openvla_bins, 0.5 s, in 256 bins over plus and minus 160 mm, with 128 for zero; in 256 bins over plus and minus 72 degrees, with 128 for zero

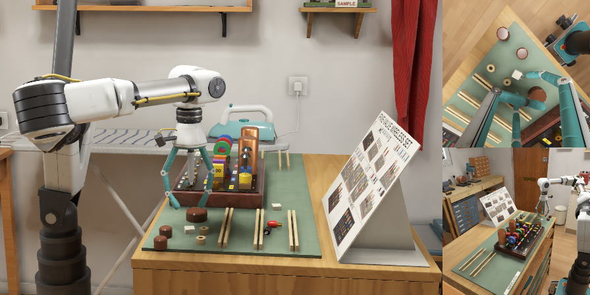R -74 138 1373, -1 97 22, -16 -22 96, 65, tips 0 54 154, 27 15 200, -28 16 200. Base. Camera 527, 1 -97 -23

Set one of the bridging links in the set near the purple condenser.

128 128 128 128 128 129 89 128 128 128 125 126 127 131 126 128 128 128 128
